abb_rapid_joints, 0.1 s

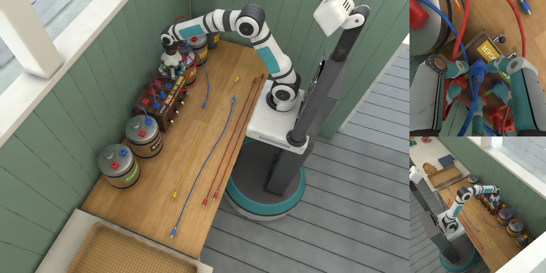R joints -1 30 92 -2 55 -82, 652 2 230, 6 -3 -100, 10 99 -2, 57, tips 0 -36 147, 35 -11 147, 22 29 147, -21 29 146, -36 -12 147. Torso joints 667. Base. Camera 65 958 1395, 20 -47 -86, -92 -38 0
MoveAbsJ [-0.8,29.7,91.9,-1.9,54.7,-82.3], vmax, fine, tool0;
g_MoveTo 56.5;
Set_thumb [0.0,-36.1,146.5];
Set_index [35.1,-11.4,146.9];
Set_middle [21.5,29.3,146.5];
Set_ring [-21.4,29.4,146.5];
Set_little [-35.5,-11.7,147.3];
Set_torso [666.8];
Set_base [0.0,0.0,0.0];

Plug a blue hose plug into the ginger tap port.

MoveAbsJ [-0.7,26.8,89.0,-1.8,60.5,-82.7], vmax, fine, tool0;
g_MoveTo 56.9;
Set_thumb [0.0,-36.9,146.2];
Set_index [35.8,-11.8,146.9];
Set_middle [20.9,29.4,146.1];
Set_ring [-21.8,29.4,146.0];
Set_little [-34.9,-11.3,147.0];
Set_base [-0.1,0.0,0.0];
